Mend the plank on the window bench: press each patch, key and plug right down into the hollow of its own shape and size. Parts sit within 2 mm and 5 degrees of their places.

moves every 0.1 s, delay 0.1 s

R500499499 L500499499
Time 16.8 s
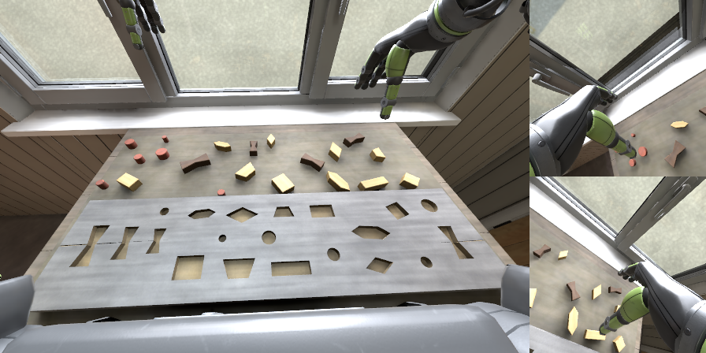C552 R556546338500600499496501600096t515488623i521606624m504606625r487607622l472604602e618532283 L441527366500600500504500400096t515512623i521394624m504394625r487393622l472396602e402521292 E498551

hold
Li501500500r500511501l500502501
Li502500500m501500500r500542494l502524507
Li502500500m502500500r502563467l506554496
Lr503551448l507561468
Lr502523457l505538455
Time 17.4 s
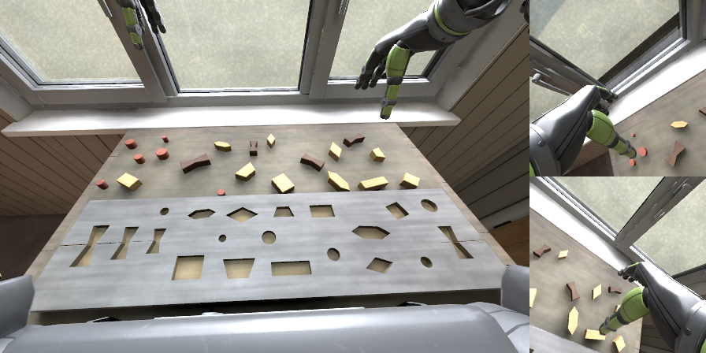C552 R556546338500600499496501600096t515488623i521606624m504606625r487607622l472604602e618532283 L441527366500600500504500400096t515512623i523395624m505394625r488438613l474423609e402521292 E498551

Ll501510465
Ll500499484
Lt500499500i501501500m500501500r500499495
L497504499500502500500t500488501i501515501m500512500l501500497
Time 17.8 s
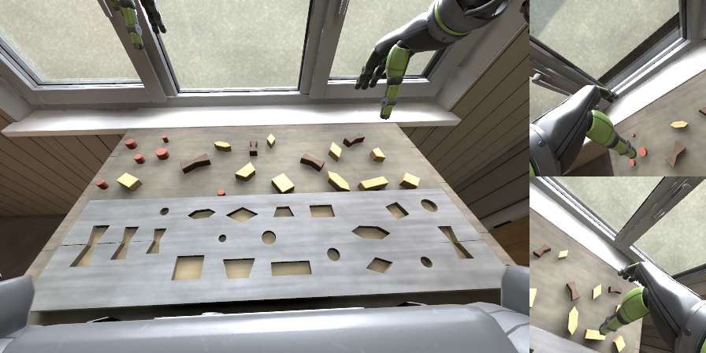C552 R556546338500600499496501600096t515488623i521606624m504606625r487607622l472604602e618532283 L441527366500600500504500400096t515512623i523394624m506394625r490460570l478461563e402521292 E498551

L493512500500505500500i500515501
L485526502500510500500t500486501i500513500m500512500
L478541505500516500500t500488500i500512500m500512500
L473550506500520500500t500487500i500512500m500512500
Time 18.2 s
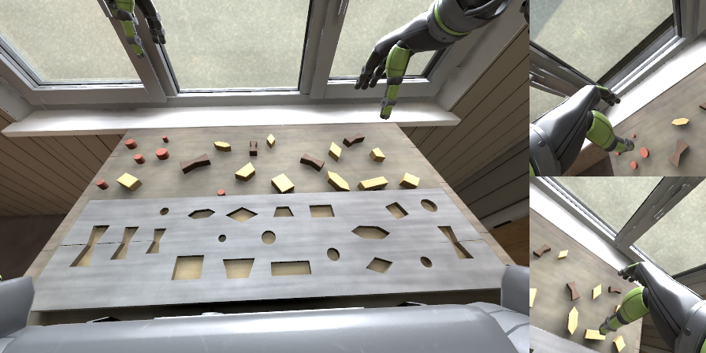C552 R556546338500600499496501600096t515488623i521606624m504606625r487607622l472604602e618532283 L439531366500600500499500400079t515501624i524409625m506405625r490460566l479461560e398526291 E498551

L471554506500521500500t500488500i500512500m500512500
L471555506500521499500t500489500i500505500m500512500e479532487
L472555506500522499500t500497500i500505500m500505500
L473552506501521500500t500498500m500505500
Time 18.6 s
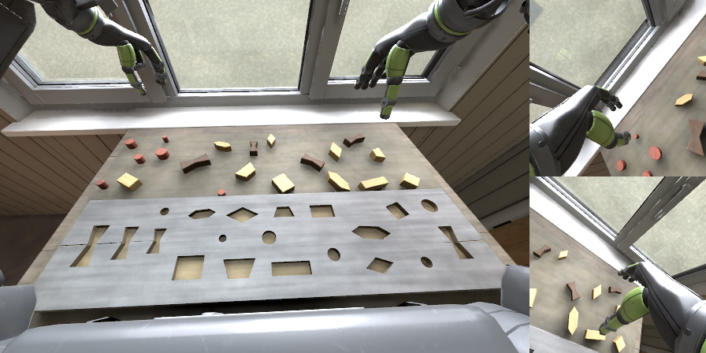C552 R556546338500600499496501600096t515488623i521606624m504606625r487607622l472604602e618532283 L428553369500600499469499405050t515486624i524423625m506419625r490460566l479461560e388541286 E498551

L476549505501518501500t500497500
R500499499 L483540503500513501500t500491499i500504500m500505499r500500499l500500499
L490528502500508501500t500497500i500501500m500501500l500500499
L496517500500504501500i500499500l500501500
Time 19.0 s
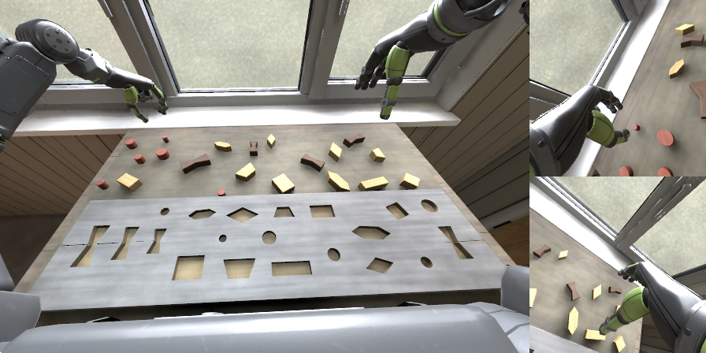C552 R556547338500600499496501600096t515488623i521606624m504606625r487607622l472604602e618532283 L416578372500600500442500419038t515480624i524427625m506427625r490460566l479461560e385552284 E498551

L499509499i500498500l500500501
L500504499r500500501
Lt500501500
hold
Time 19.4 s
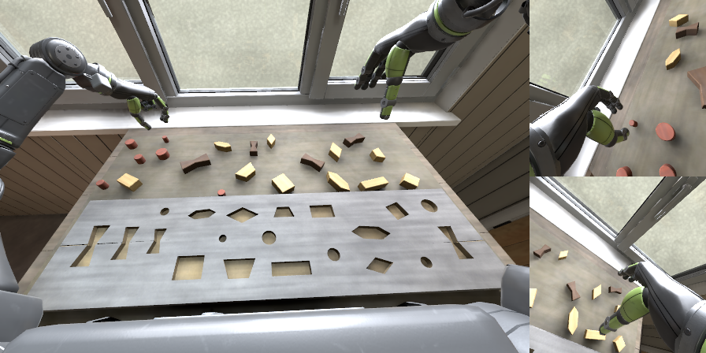C552 R556547338500600499496501600096t515488623i521606624m504606625r487607622l472604602e618532283 L414584372499600500439499421038t515479624i524426625m506427625r490460566l479461560e385555284 E498551

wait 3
L501498499
L501497498
hold
L500498499
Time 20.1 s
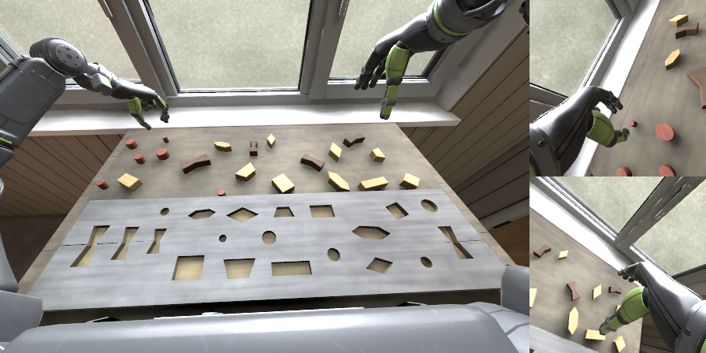C552 R556547338500600499496501600096t515488623i521606624m504606625r487607622l472604602e618532283 L415584372499600500439499421039t515480624i524426625m506427625r490460566l478461560e385555284 E498551

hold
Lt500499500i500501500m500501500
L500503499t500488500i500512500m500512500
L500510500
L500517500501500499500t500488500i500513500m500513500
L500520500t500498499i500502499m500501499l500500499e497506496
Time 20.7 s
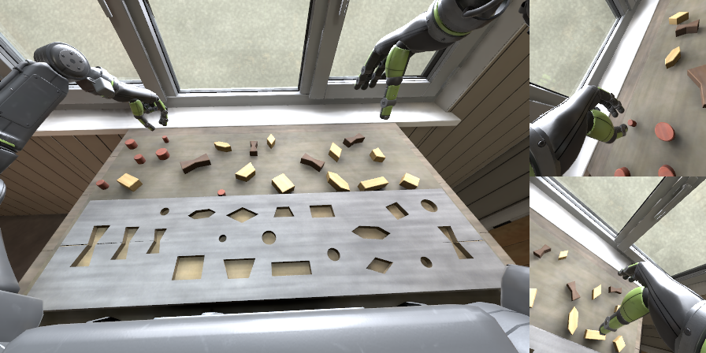C552 R556547338500600499496501600096t515488623i521606624m504606625r487607622l472604602e618532283 L415587372499600500439499421018t515470625i524437626m506437626r490460566l478461560e384556283 E498551

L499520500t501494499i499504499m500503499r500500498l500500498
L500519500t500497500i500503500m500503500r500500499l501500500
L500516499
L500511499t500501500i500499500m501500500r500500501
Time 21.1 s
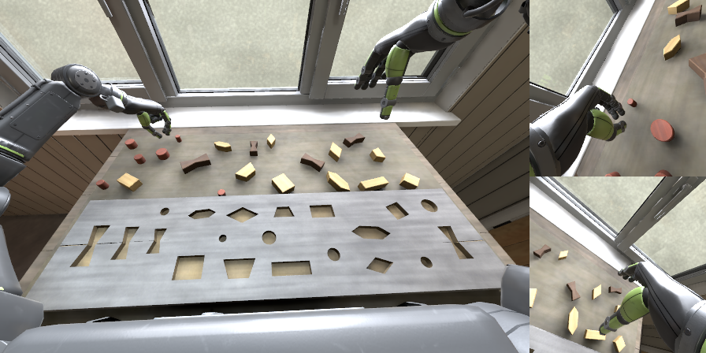C552 R556547338500600499496501600096t515488623i521606624m504606625r487607622l472604602e618532283 L414596373500600500439500421008t515465624i524442625m506442625r490460565l479461559e384559282 E498551

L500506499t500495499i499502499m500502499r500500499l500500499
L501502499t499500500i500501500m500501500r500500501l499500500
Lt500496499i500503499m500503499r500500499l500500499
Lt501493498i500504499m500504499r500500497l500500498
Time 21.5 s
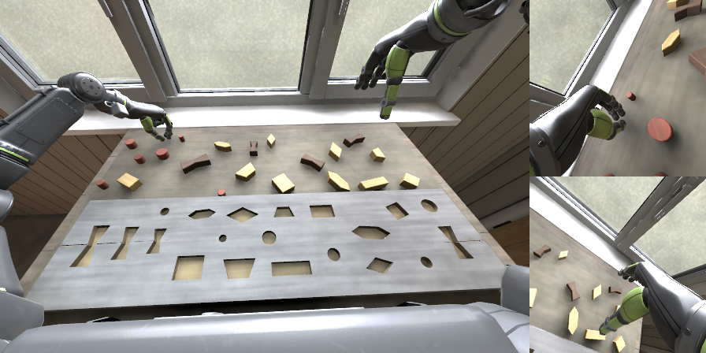C552 R556546338500600499496501600096t515488623i521606624m504606625r487607622l472604602e618532283 L415599373500600500439500421004t515463624i523443625m506443625r490460566l478461559e383560282 E498551

Lt501490497i499505499m500505498r500500497l501499497
L500495499i499504499r500500497
L500488499t499506502i500497501m500497501r500500502l500500502
L501477498500501500500i501497501m500496502r500500502l500500502
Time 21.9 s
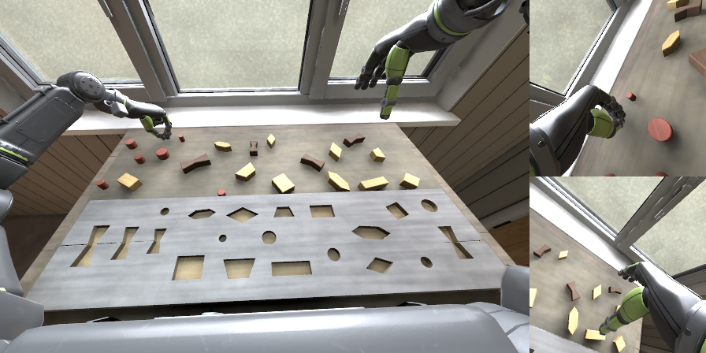C552 R556547338500600499496501600096t515488623i521606624m504606625r487607622l472604602e618532283 L415598372500600500439500421000t516457622i523447624m506447624r490460562l479460556e383560282 E498551

L502466496500502500500
L509463487500507500500r500500502l500500501
L519467475500515500500
L526477463500522500500
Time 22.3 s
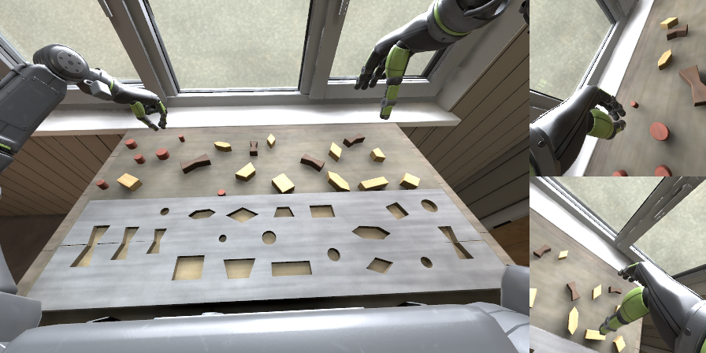C552 R556547338500600499496501600096t515488623i521606624m504606625r487607622l472604602e618532283 L417584369500600501433500426004t515463624i524444625m506444625r490460566l478460559e383556282 E498551

L532488454499527500500e492499489
L536496449499530500500e492501488
L537499448499532500500e494501491
L538500448499532500500
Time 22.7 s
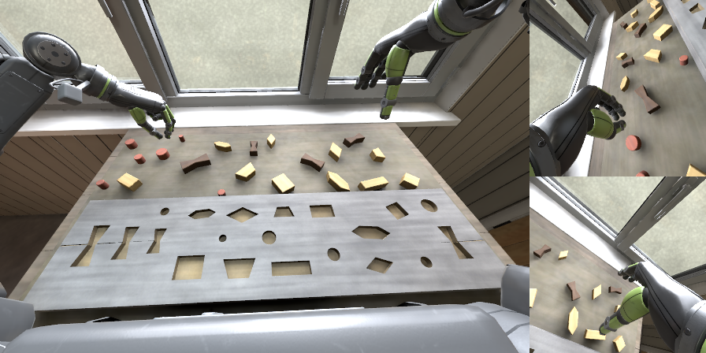C552 R556547338500600499496501600096t515488623i521606624m504606625r487607622l472604602e618532283 L432580349500600501409500459004t515463624i524444625m506443625r490460566l478460559e380555278 E498551

L538501448499532499500
L538501447499532499500
L537501447499531500500
L538500447499531500500
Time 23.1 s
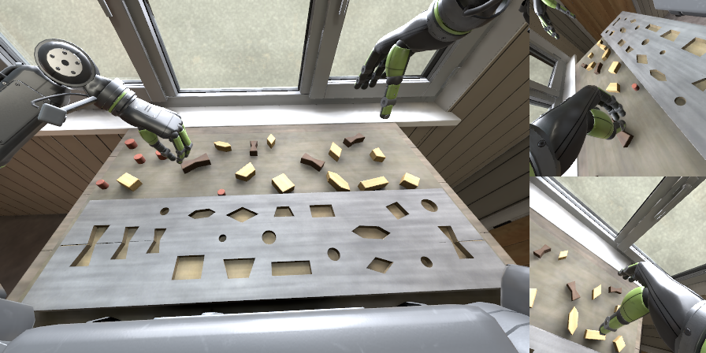C552 R556546338500600499496501600096t515488623i521606624m504606625r487607622l472604602e618532284 L448580326500600501400500506004t515463624i524444625m506443625r490460566l478460559e379556277 E498551

L539500447499532499500e512502516
L538501448499532499500e514501519
L537501448499531500500
L535502450499530500500
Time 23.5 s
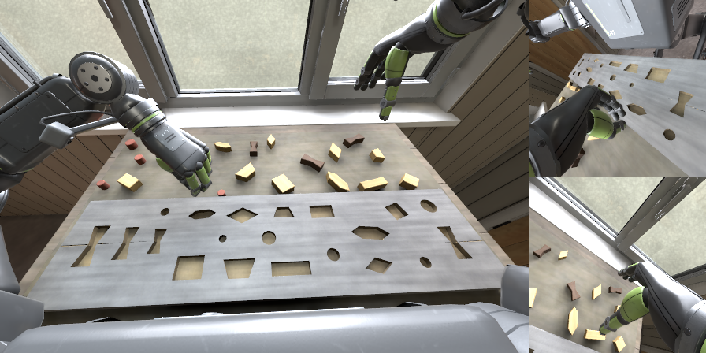C552 R556547338500600499496501600096t515488623i521606624m504606625r487607622l472604602e618531283 L464580304500600501414500551004t515463624i524444625m506443625r490460566l478460559e384557283 E498551

L533503454499528499500
L526507463499522499500
L518509474499515500500
L510509485499509499500
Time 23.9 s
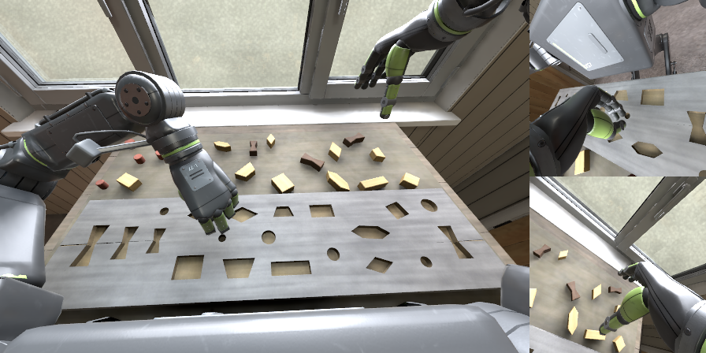C552 R556546338500600499496501600096t515488623i521606624m504606625r487607622l472604602e618532284 L477582286500600500439500579004t515463624i524444625m506443625r490460566l478460559e395559295 E498551

L504507494
L500505498
hold
hold
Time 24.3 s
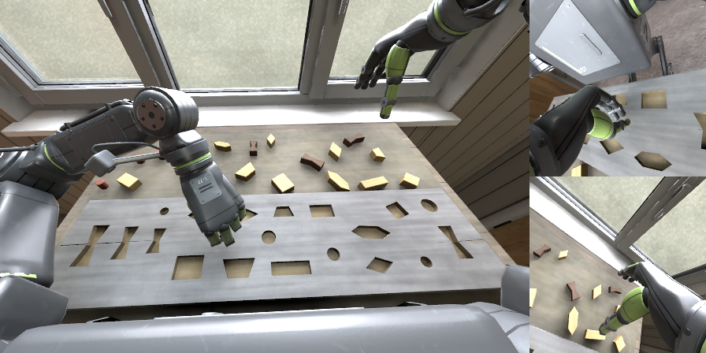C552 R556546338500600499496501600096t515488623i521606624m504606625r487607622l472604602e618532284 L479585283501600499444501583004t515463624i524444625m506443625r490460566l478460559e398562297 E498551

hold
L500499499
hold
L499500499
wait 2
L499498499t500501500i500499500m500499500
L500492499t500513500i500487500m500487500
L498487502501499501500t500514500i500486500m500486500e499488501
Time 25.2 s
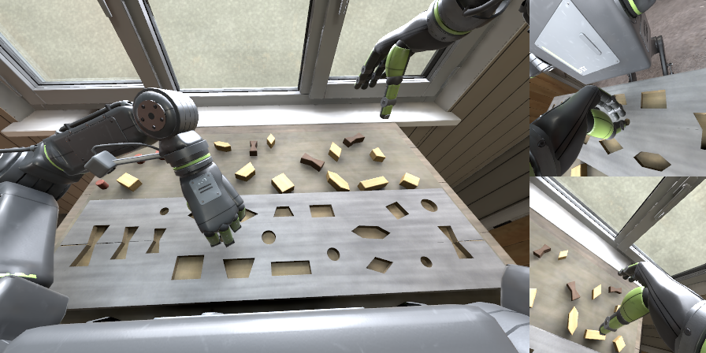C552 R556546338500600499496501600096t515488623i521606624m504606625r487607622l472604602e618532284 L479585283501600499443501582005t515463624i524443625m506443625r490460566l478460559e398562297 E498551

L490485516501492501500
L481486532500484500500
L474491544500478500500
L471496550500475500500
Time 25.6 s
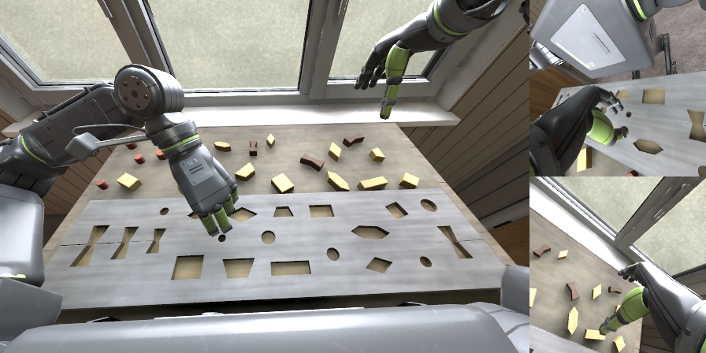C552 R556547338500600499496501600096t515488623i521606624m504606625r487607622l472604602e618532284 L475580291500600500434500575032t515476624i524430625m506430626r490460566l478460559e394558294 E498551

L469499553500473500500
L469500554501473501500e487496486
L469500554501473501500e490495489
L470499555501473500500e493495492
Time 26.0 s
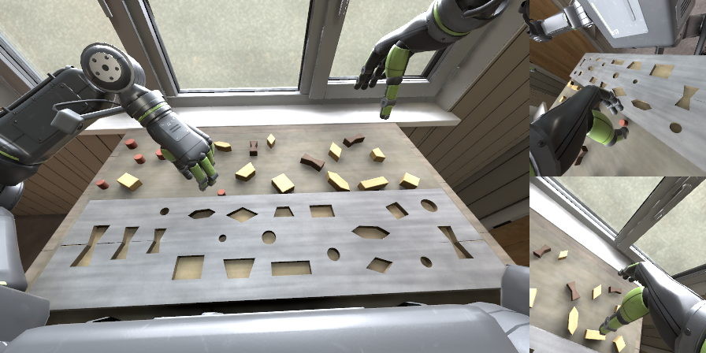C552 R556547338500600499496501600096t515488623i521606624m504606625r487607622l472604602e618532283 L462579314500600499410500543033t515477624i524430625m506429626r490460566l478460559e386558286 E498551

L470500555501473500500
L469500555501473501500
L469500554501473501500
L470499554501472500500
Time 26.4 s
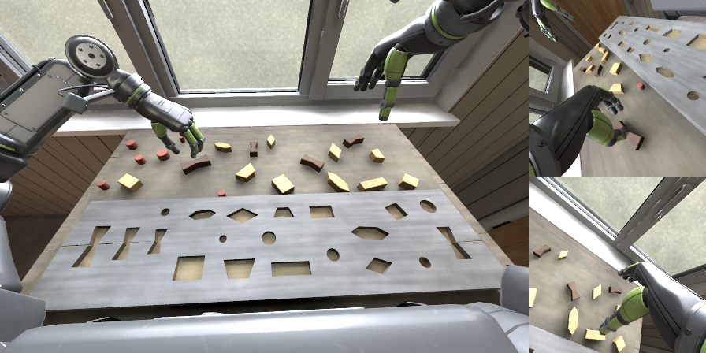C552 R556547338500600499496501600096t515488623i521606624m504606625r487607622l472604602e618532283 L448581339500600499400500503033t515477624i524430625m506429626r490460566l478460559e385557285 E498551

L472500554501473500500
L473503551502475501500
L476508545502478501500e510496511
L481513537501482501500e510498509
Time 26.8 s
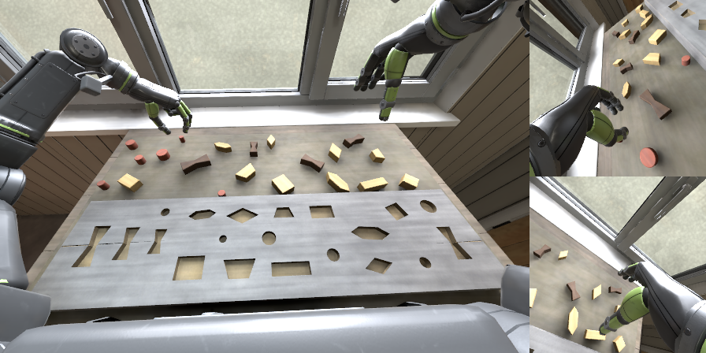C552 R556547338500600499496501600096t515488623i521606624m504606625r487607622l472604602e618532283 L434581362500600499407500464033t515477624i524430625m506429626r490460566l478460559e389556289 E498551

L488516523501488501500
L496517511
L499514504501498500500
L501507501
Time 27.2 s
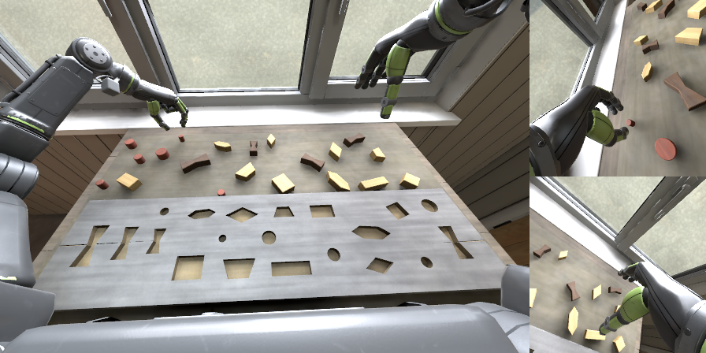C552 R556546338500600499496501600096t515488623i521606624m504606625r487607622l472604602e618532283 L428588373500600499415499447033t515477624i524430625m506429626r490460566l478460559e392556292 E498551

L501503499
hold
hold
hold
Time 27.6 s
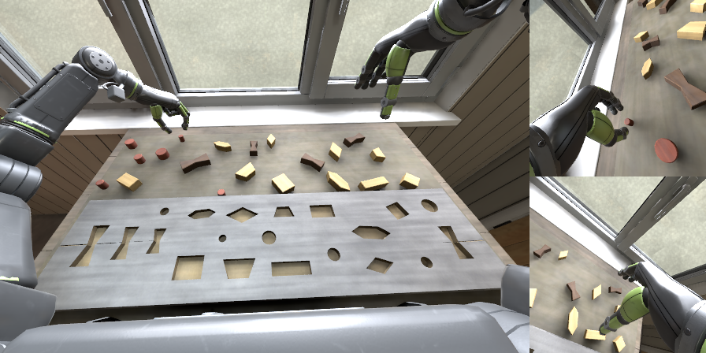C552 R556546338500600499496501600096t515488623i521606624m504606625r487607622l472604602e618532283 L428590373500600500416500446033t515477624i524430625m506429626r490460566l478460559e392557291 E498551

L500504499t500488500i500512500m500512500
L500511499501500500500
L500514499t500488500i500511500m500512500
L500514499t501497499i499502499m500502499r500500499
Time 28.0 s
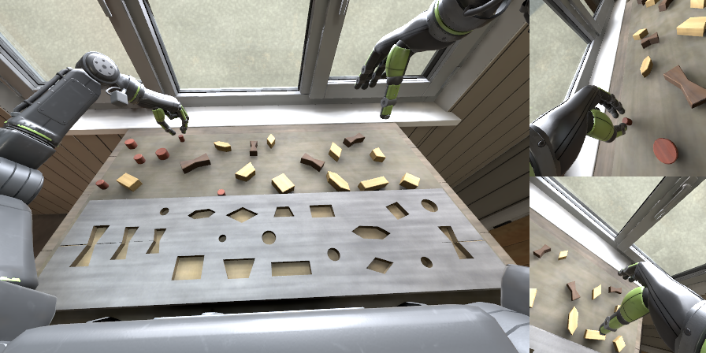C552 R556546338500600499496501600096t515488623i521606624m504606625r487607622l472604602e618532283 L428594373500600501416500446012t515467624i524440626m506440626r490460566l478460559e391558291 E498551

L500512499t500498500i500502500m500502500r500500499
L500509499t500498499i499503499m500503499
L500505499t501493498i499505499m500505498r500500498l501500499
Lt501491497i499505498m500505498r500500497l501500497
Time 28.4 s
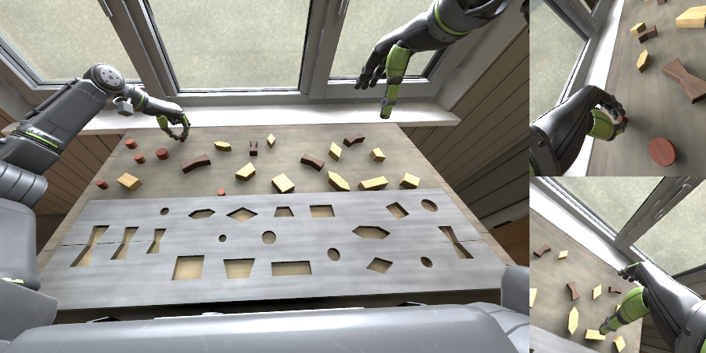C552 R556546338500600499496501600096t515488623i521606624m504606625r487607622l472604602e618532283 L428598373500600501416500446009t515466624i524441626m506442626r490460565l478460559e391561290 E498551

Lt501490497i499505498r500500497
Lt501489496i499506498m500504498r500500497l500500498
L501498499t501488496m500505498r500500497l500500498
L501493499l501499498
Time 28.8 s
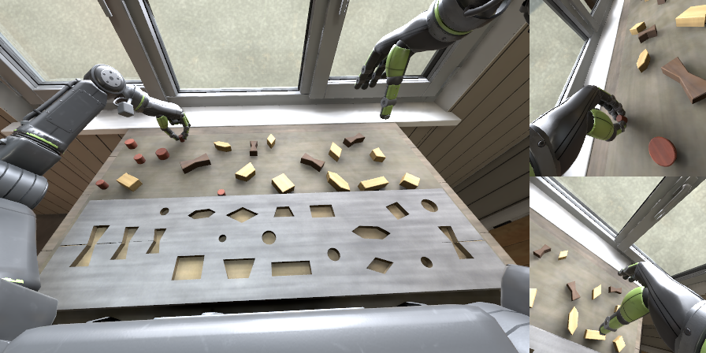C552 R556546338500600499496501600096t515488623i521606624m504606625r487607622l472604602e618532283 L428599373500600501416500446007t515465624i524442625m506443625r490460562l479460556e391561290 E498551

L500486499t501489497i498507498r500500497l501499498
L500475498
L503466495500501500500r500499497l500500498e500482502
L509464484500505500500
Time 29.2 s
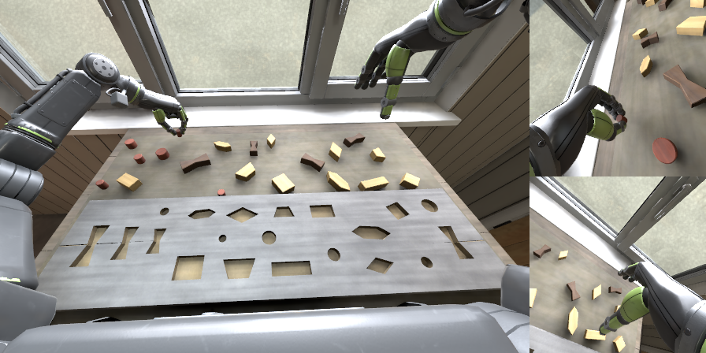C552 R556546338500600499496501600096t515488623i521606624m504606625r487607622l472604602e618532283 L428591373500600501416500447007t515465624i524442626m507443625r490460559l479459554e391559291 E498551

L515469472499508500500i499507498l500500498
L522480460499511500500
L527489452500514500500r499499499l500499499
L529496447500515500500
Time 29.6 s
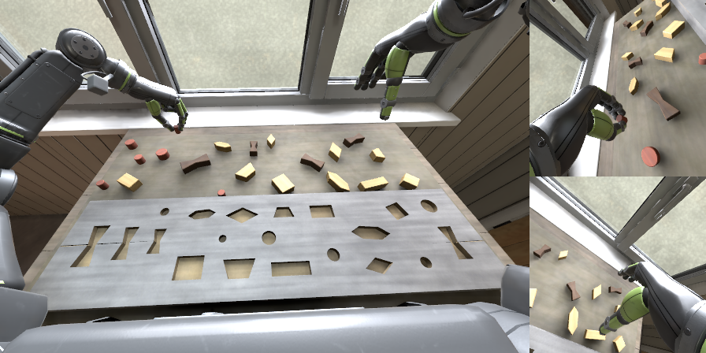C552 R556547338500600499496501600096t515488623i521606624m504606625r487607622l472604602e618532283 L436580359500600500409500459007t515465624i524442626m507443625r490459557l479459552e387554287 E498551

L530499446499516500500
L530501446499516500500r500498499e490501487
L530501445499516500500e491499488
L530500445499515499500
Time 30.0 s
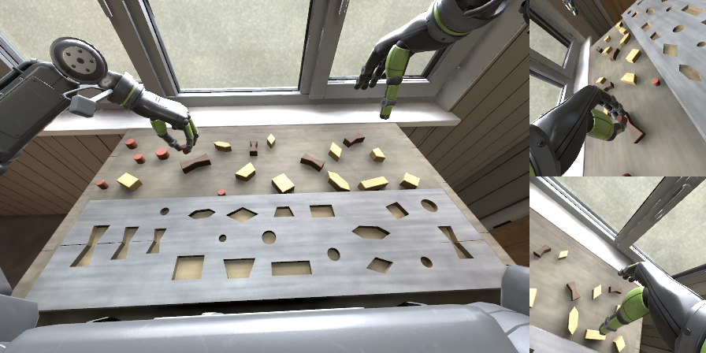C552 R556546338500600499496501600096t515488623i521606624m504606625r487607622l472604602e618531283 L449580336499600501402499481007t515465624i524442626m507443625r490458556l478458551e382555280 E498551

L531500446499515499500
L531500446499516499500
L531500446500516499500
L530501446500516500500e504498506
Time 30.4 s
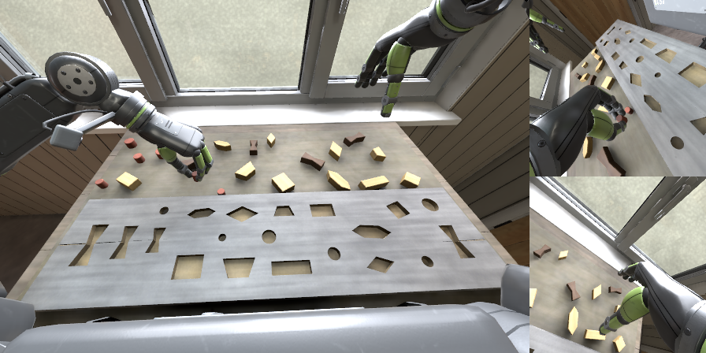C552 R556546338500600499496501600096t515488623i521606624m504606625r487607622l472604602e618531284 L463579312500600500400500505007t515465624i524442626m507443625r490457556l478458551e380555278 E498551

L529501448499515500500
L527502452499514499500
L523505459499512499500
L517507470500508499500
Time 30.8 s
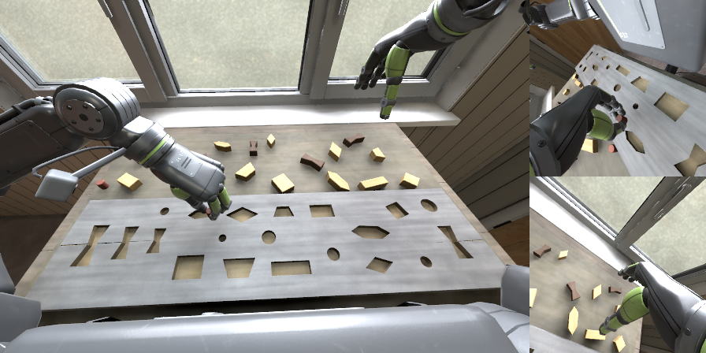C552 R556546338500600499496501600096t515488623i521606624m504606625r487607622l472604602e618532284 L475581291499600500404499527007t515465624i524442626m507443625r490457556l478458551e383556282 E498551

L511509481500505499500
L505508490500503499500
L501505496
L500502499
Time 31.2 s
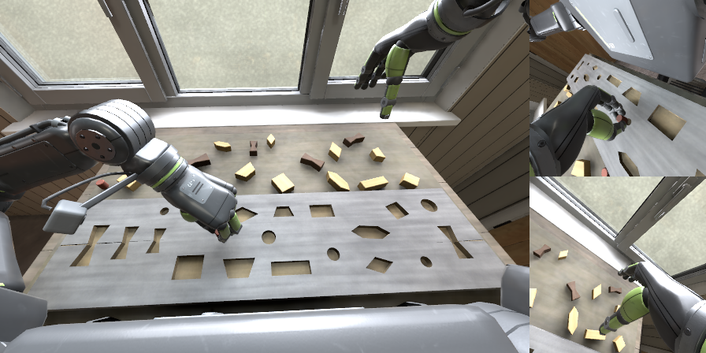C552 R556546338500600499496501600096t515488623i521606624m504606625r487607622l472604602e618532284 L479585284500600501406500533007t515465624i524442626m507443625r490457556l478458551e386557285 E498551

hold
hold
L499503500499500499500
L499506501499500498500
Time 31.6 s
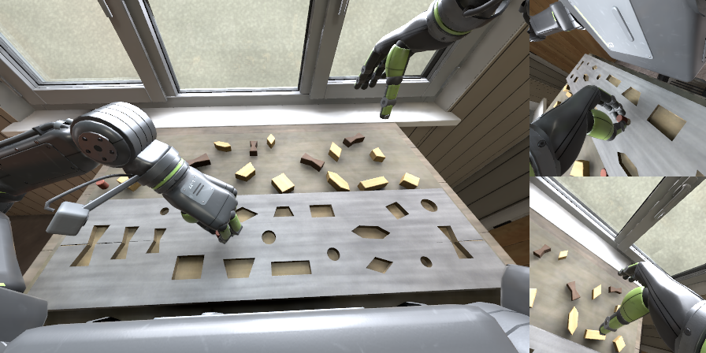C552 R556546338500600499496501600096t515488623i521606624m504606625r487607622l472604602e618532284 L479585284501600501406500534007t515465624i524442626m507443625r490457556l478458551e386558285 E498551

L499507501
L499506500500501500500
L500504499500508500500
L500502499500515500500e508502509
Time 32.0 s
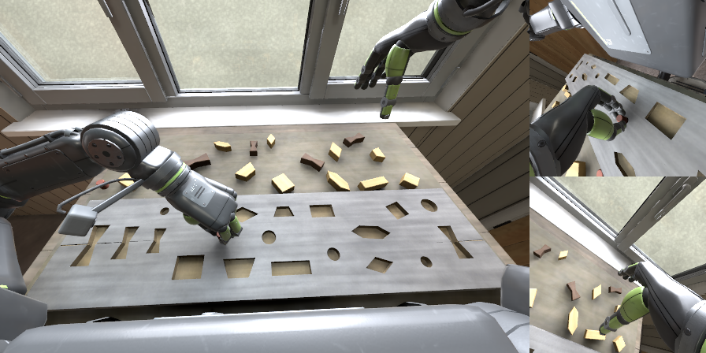C552 R556546338500600499496501600096t515488623i521606624m504606625r487607622l472604602e618532284 L479589284502600500407502536007t515465624i524442626m507443625r490457556l478458551e385560284 E498551

L500501500500518500500
L500501500500519500500
L500501500500519500500
L499502500500518500500
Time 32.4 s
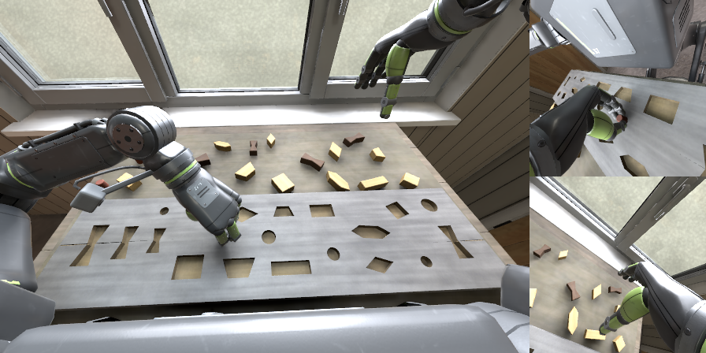C552 R556546338500600499496501600096t515488623i521606624m504606625r487607622l472604602e618532284 L479589284502600499420502560007t516465624i524442626m507443625r490457556l478458551e389561289 E498551

L499502500500514500500
L499502500500509500500
L499501499501505500500
hold
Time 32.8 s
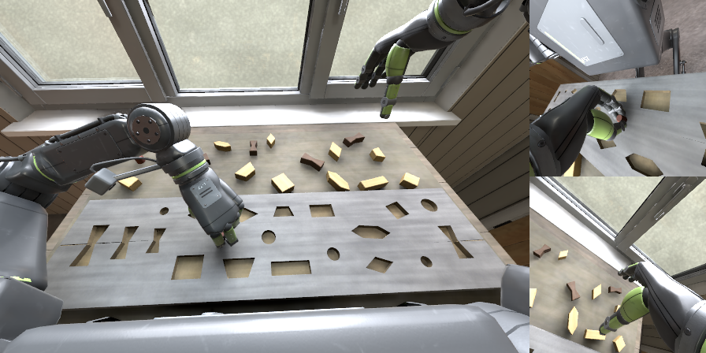C552 R556546338500600499496501600096t515488623i521606624m504606625r487607622l472604602e618532284 L479590284502600498432503573007t516465624i524442626m507443625r490457556l478458551e393563293 E498551

hold
L499501500500498500500t501483494i498510496m499508497r500500501
L499501500500494500500t501478491i497513494m499510495
L498502500500489500500
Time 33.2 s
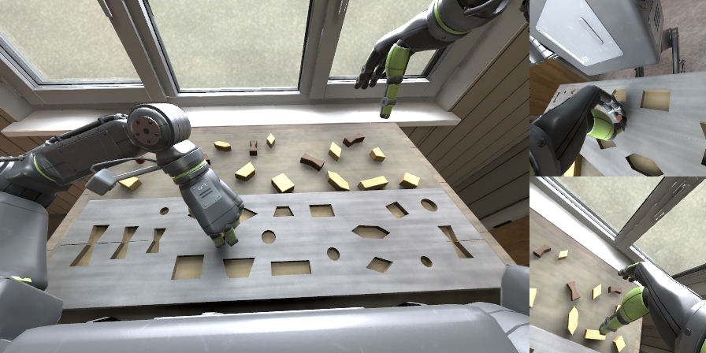C552 R556546338500600499496501600096t515488623i521606624m504606625r487607622l472604602e618532284 L479590284502600499431502573006t516464624i524443626m506443625r490457556l478458551e394563293 E498551

L498503500500484500500m499510495r500500499
L498503500500482500500m499511495
L498503500500481500500e485495485
L498504500500483500500
